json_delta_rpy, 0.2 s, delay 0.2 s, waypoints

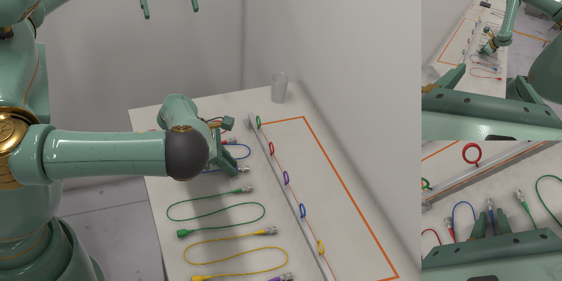R 558 -105 16, 57 -11 -81, -21 -98 -1, 24. L 489 195 286, 1 -82 -57, -100 -1 1, 110. Camera 277 -1067 997, 17 72 -67, 97 -25 -2

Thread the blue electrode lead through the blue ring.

{"right": {"position": {"x": 0.5, "y": -0.2, "z": -0.3}, "rotation": {"roll": 0.0, "pitch": -0.7, "yaw": 0.1}, "grip": 0.00}, "left": {"position": {"x": 0.6, "y": -0.2, "z": -0.8}, "rotation": {"roll": 0.0, "pitch": 0.0, "yaw": -0.1}}}
